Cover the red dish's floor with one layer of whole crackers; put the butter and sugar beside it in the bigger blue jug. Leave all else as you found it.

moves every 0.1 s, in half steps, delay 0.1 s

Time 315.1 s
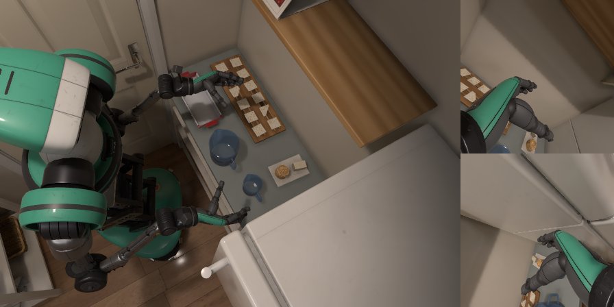C568 R521736304562512578570536439096t515488623i521606624m504606625r487607622l472604602e411767248 L519719391587514454453497412096t515512623i521394624m504394625r487393622l472396602e406774384

hold
Lm500502500
Li498500500m500519499r500511501l500502501
Li496500500m500544485r500542494l502524507
Li495500500m502555462r502563467l506554496
Lm502541456r503551448l507561468
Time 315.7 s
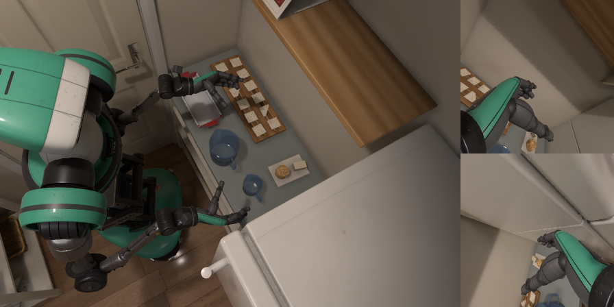C568 R521736304562512578570536439096t515488623i521606624m504606625r487607622l472604602e411767248 L519719391587514454453497412080t515512623i517394624m504439609r488438613l474424609e406774384

Li498500500m502517469r502523457l505538455
Ll501511465
Lm500501494l500500486
Li500501500m500500496r500499495l500499494
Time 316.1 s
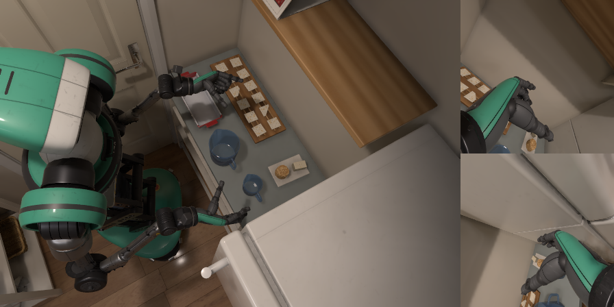C568 R521736304562512578570536439096t515488623i521606624m504606625r487607622l472604602e411767248 L519719391587514454453497412072t515512623i515395624m506456577r490461570l478462563e406774384

R493510498 Lt500494501i500506501
R481526493 Lt500489501i500511501
R463552488 Lt500488501i500514501
R446578480 Lt500487500i500514500
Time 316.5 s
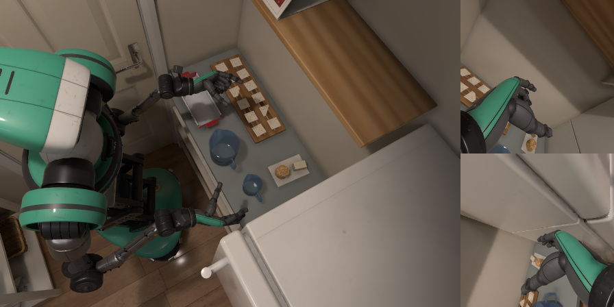C568 R518741303562512578570536439096t515488623i521606624m504606625r487607622l472604602e403766247 L519719391587514454453497412056t515502624i516406625m506456575r490460566l478461560e406774384

R430598475e367460493 Lt500488500i500506500
R421608473e363446496 Lt500494500i500506500
R419610472 Lt500498500i500503500
R419614472 Lt500494500i500509500m500500498r500500499l501500499
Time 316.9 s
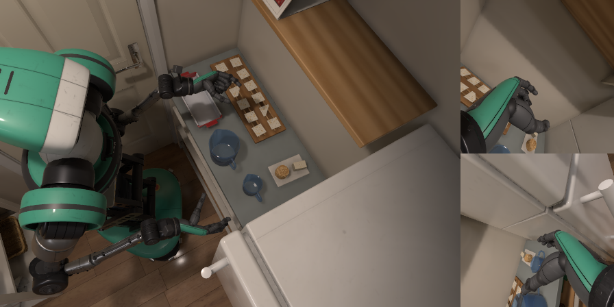C568 R505759298562512578570536439096t515488623i521606624m504606625r487607622l472604602e383760246 L519719391587514453453497412042t515492624i516415625m506456575r490460566l478461560e406774384

R421612473 Lt500498500i500501500m500500499r501500500
R421614473 Lt500494500i500505500r500500499
R421612471 Lt500501500i500497500m500500501r500500501
R421612471
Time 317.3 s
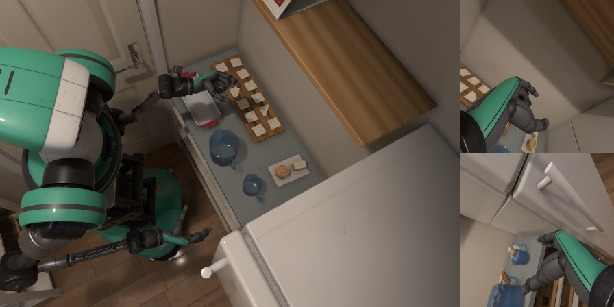C568 R487784292562512578570536438096t515488623i521606624m504606625r487607622l472604602e362747250 L519719391587514453453497412035t515488624i516420625m506456574r490460566l479461559e406774384

R421612471
R421612471
R421612471e491498513
R421612471e501510516
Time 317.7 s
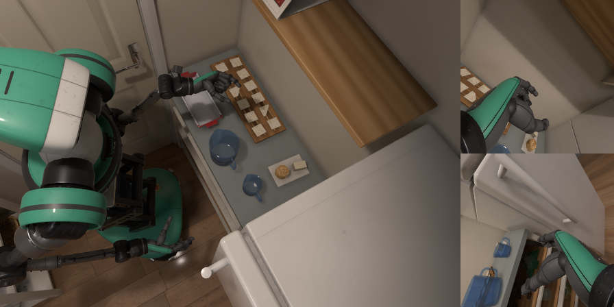C568 R473804286562512578570536438096t515488623i521606624m504606625r487607622l472604602e359744252 L519719391587514454453497412038t515490624i516417625m506456574r490460567l479461559e406774384

R423610473e506518515
R428604473e514524513
R439586478
R456562484 L500498500
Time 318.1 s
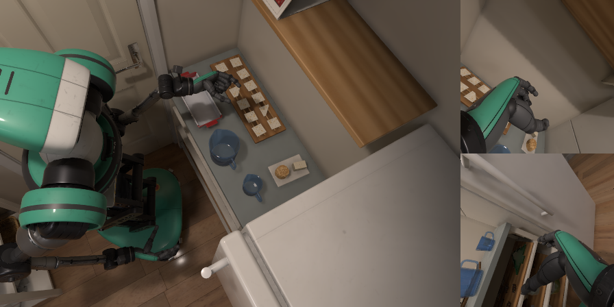C568 R456827281562511578570536439096t515488623i521606624m504606625r487607622l472604602e360748255 L519719391587514454453497412038t515490624i516417625m506456574r490460567l479461559e406774384

R474536491
hold
hold
R502500499
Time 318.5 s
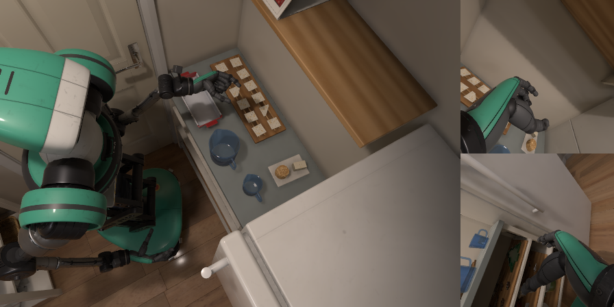C568 R453832280562511578570536439096t515488623i521606624m504606625r487607622l472604602e362749256 L519719391587514454453497412038t515490624i516417625m506456574r490460567l479461559e406774384

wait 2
B501499499
B507492491
B516480478
B525467465
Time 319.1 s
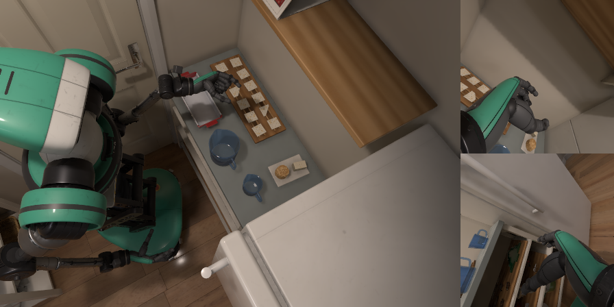C568 R453832279562512577570536438096t515488623i521606624m504606625r487607622l472604602e362750255 L520719390587514453453497412038t515490624i516417625m506456574r490460567l479461559e407774383

B530459458
B532456456
B529461460
B521472470
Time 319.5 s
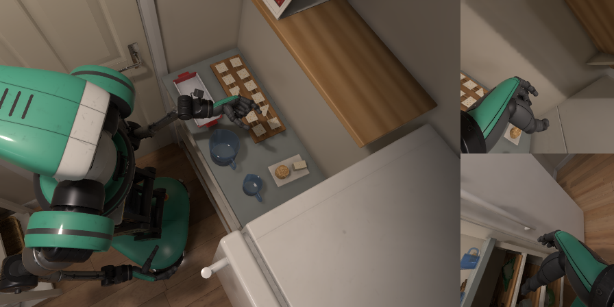C568 R459832259570512570563537431096t515488623i521606624m504606625r487607622l472604602e366750246 L538719361581514444444497417038t515490624i516417625m506456574r490460567l479461559e425774369

B510487485
hold
hold
hold
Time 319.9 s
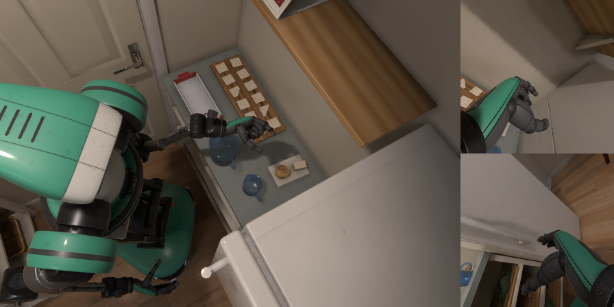C568 R461832249574512566559536428096t515488623i521606624m504606625r487607622l472604602e367750241 L545719348578514440439497421038t515490624i516417625m506456574r490460567l479461559e432774360

hold
hold
hold
hold
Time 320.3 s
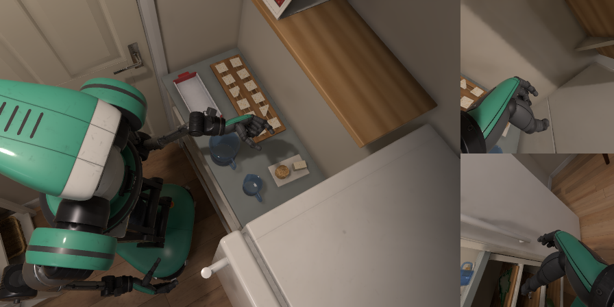C568 R461832249574512566559536428096t515488623i521606624m504606625r487607622l472604602e367750241 L545719347578514440439497421038t515490624i516417625m506456574r490460567l479461559e433774360

hold
hold
hold
L502502499
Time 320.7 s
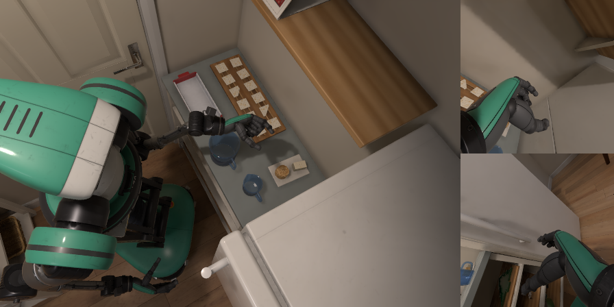C568 R461832250574512566559536428096t515488623i521606624m504606625r487607622l472604602e367750241 L545719348578514440439497421038t515490624i516417625m506456574r490460567l479461559e432774361

L506508505507500502500
L513522517516498506500e507500508
L525540534528496511500e510500514
L534560552538494516500e514500521
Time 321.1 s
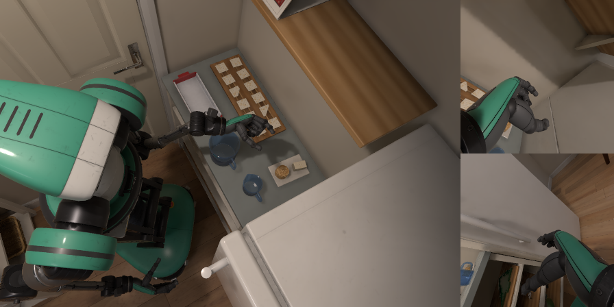C568 R461832249574512566559536428096t515488623i521606624m504606625r487607622l472604602e367750241 L546722350579520441440501420038t515490624i516417625m506456574r490460567l479461559e433774362

L542576573550494523500e518500532
L543588596560494528500e523498537
L540594624566494533500e525496543
L533600649568494539500e527494548
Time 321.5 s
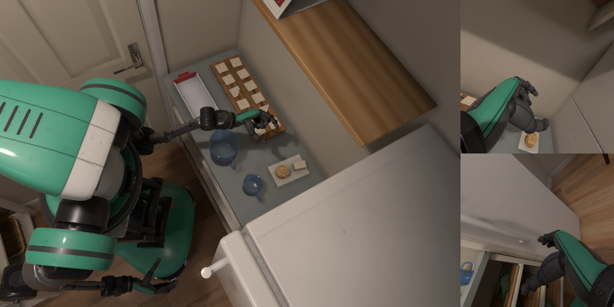C568 R461832249574512566559536428096t515488623i521606624m504606625r487607622l472604602e367749241 L554736363576547454441518421038t515490624i516417625m506456574r490460567l479461559e436774367

L524598672569496544500e530492552
L510592691568498549500e532488553
L492582707565500552500e531484556
L473570714560500555500e531480557
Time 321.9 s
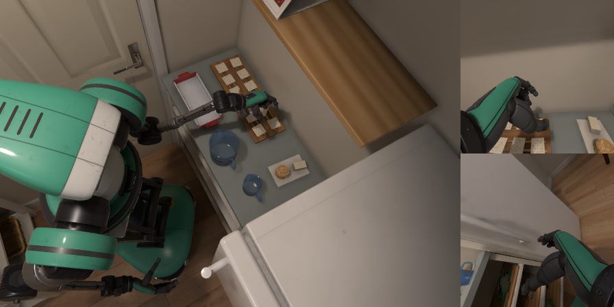C568 R461832249574512566559536428096t515488623i521606624m504606625r487607622l472604602e367750241 L558757397557581487435535432038t515490624i516417625m506456574r490460567l479461559e442772378

L454558714552502556500e529478556
L439548703543504554500e526478555
L428538688534508551500e523476551
L422528669526510547500e520474548
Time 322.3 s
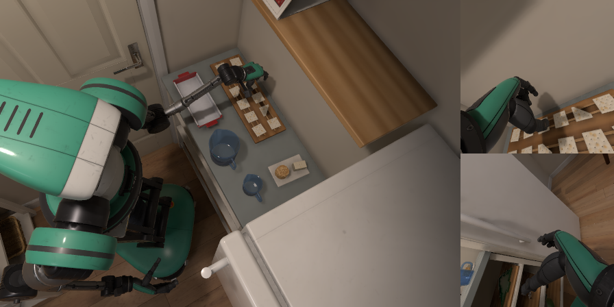C568 R461832249574512566559536428096t515488623i521606624m504606625r487607622l472604602e367750241 L547772446519596521420527447038t515490624i516417625m506456574r490460567l479461559e449767392

L423520648519510542500e519474544
L424516624515512535500e516476539
L432512601510512528500e511480532
L442510580507510523500e508482527
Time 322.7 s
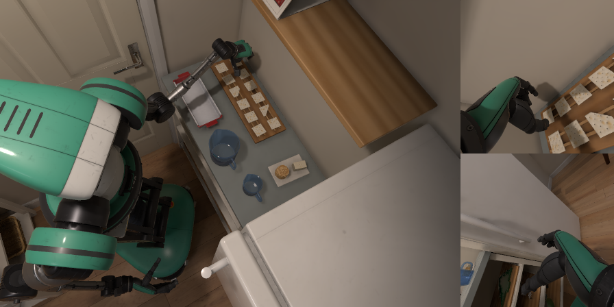C568 R461832249574512566559536428096t515488623i521606624m504606625r487607622l472604602e367750241 L531776474495595532410510457038t515490624i516417625m506456574r490460567l479461559e452762400

L456506557503508518500e508484521
L470504538501508512500e505490515
L483502520e502494508
L492500509
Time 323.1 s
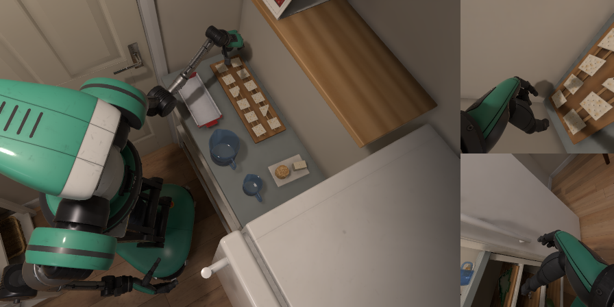C568 R461832249574512566559536428096t515488623i521606624m504606625r487607622l472604602e367749241 L523777485487593534408501462038t515490624i516417625m506456574r490460567l479461559e453760403

hold
hold
hold
L507514502501500502500
L515530508
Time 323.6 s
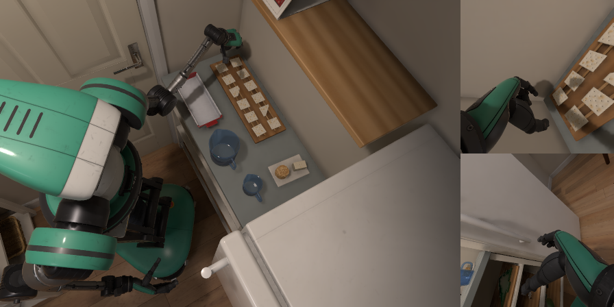C568 R461832249574512566559536428096t515488623i521606624m504606625r487607622l472604602e367749241 L522777486486593534407500462038t515490624i516417625m506456574r490460567l479461559e453760403

L525552515
L533568520
L535582519
L532584518
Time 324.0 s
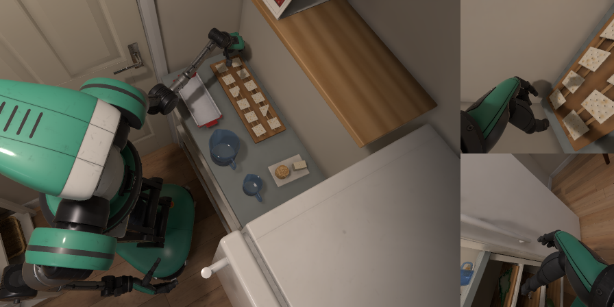C568 R461832249574512566559536428096t515488623i521606624m504606625r487607622l472604602e367749241 L527789489485593534407499462038t515490624i516417625m506456574r490460567l479461559e456757405

L520568513502500499500
L510548505
L502524499
hold
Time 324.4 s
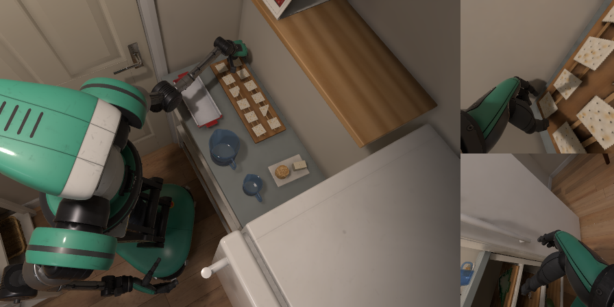C568 R461832249574512566559536428096t515488623i521606624m504606625r487607622l472604602e367749241 L531801491485593534407499462038t515490624i516417625m506456574r490460567l479461559e458756406

L500500500
hold
hold
hold
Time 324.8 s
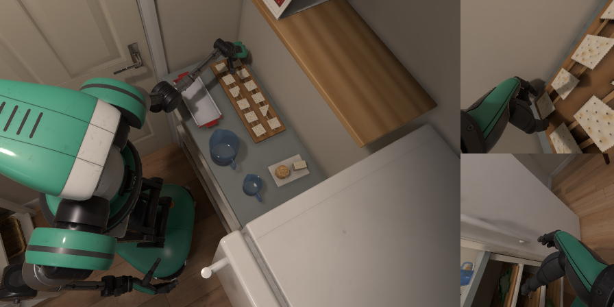C568 R461832249574512566559536428096t515488623i521606624m504606625r487607622l472604602e367749241 L531801491485593535407500462038t515490624i516417625m506456574r490460567l479461559e458756406

L501514498t500495500i500505500
L501528498
L501526498t500495500i500505500
Lt500496500i500505500
Li500505500
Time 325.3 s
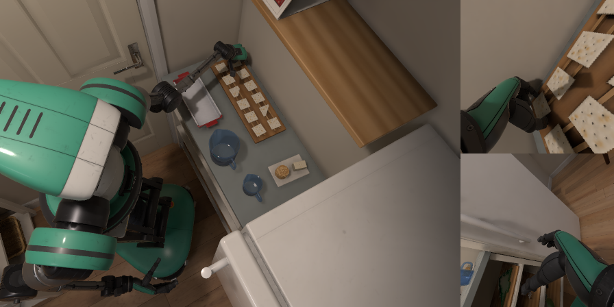C568 R461832249574512566559536428096t515488623i521606624m504606625r487607622l472604602e367749241 L531805491486593535407500462031t515485624i515422625m506456574r490460567l479461559e458756405

Lt500499500i500503500m500500499r500500499
Lt500499500i500502500m500500498r500500497l500500499
L498498501t500497500i500503500m500500497l500499498
L498480499
L497462497500504500500m500500498r500499498
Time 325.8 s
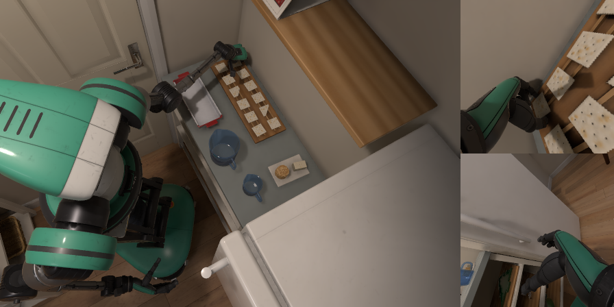C568 R461832249574512566559536428096t515488623i521606624m504606625r487607622l472604602e367749241 L531805491485593535407500462031t515485625i515423626m506456572r490460564l479460558e458756405

L482452482500518500500i500504500l500500499
L463460465501534502500
L447476453501546504500
L442490450501550504500e431530487
